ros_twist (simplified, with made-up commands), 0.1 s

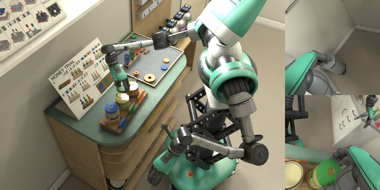R 513 -55 984, 0 0 -100, -52 85 0, 65, tips 15 7 125, 24 87 126, 6 87 125, -10 42 56, -22 42 51. L 351 455 969, -1 1 -100, -82 -57 0, 96, tips 15 12 123, 21 -106 124, 4 -106 125, -12 -107 122, -28 -104 102. Base. Camera 448 1001 2083, -3 -67 -74, -100 5 -1

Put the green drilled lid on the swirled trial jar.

right_twist: {linear: {x: 0.010, y: 0.046, z: -0.036}, angular: {x: -0.04, y: 0.05, z: 0.16}}
right_gripper: {position: 0.050}
right_thumb: {thumb_x: 0.000, thumb_y: 0.000, thumb_z: 0.000}
right_index: {index_x: 0.000, index_y: 0.000, index_z: 0.000}
right_middle: {middle_x: 0.000, middle_y: 0.000, middle_z: 0.000}
right_ring: {ring_x: 0.000, ring_y: 0.000, ring_z: 0.000}
right_little: {little_x: 0.000, little_y: 0.000, little_z: 0.000}
left_twist: {linear: {x: 0.000, y: 0.000, z: 0.000}, angular: {x: 0.00, y: 0.00, z: 0.00}}
left_gripper: {position: 0.096}
left_thumb: {thumb_x: 0.000, thumb_y: 0.000, thumb_z: 0.000}
left_index: {index_x: 0.000, index_y: 0.000, index_z: 0.000}
left_middle: {middle_x: 0.000, middle_y: 0.000, middle_z: 0.000}
left_ring: {ring_x: 0.000, ring_y: 0.000, ring_z: 0.000}
left_little: {little_x: 0.000, little_y: 0.000, little_z: 0.000}
cmd_vel: {linear: {x: 0.000, y: 0.000}, angular: {z: 0.00}}
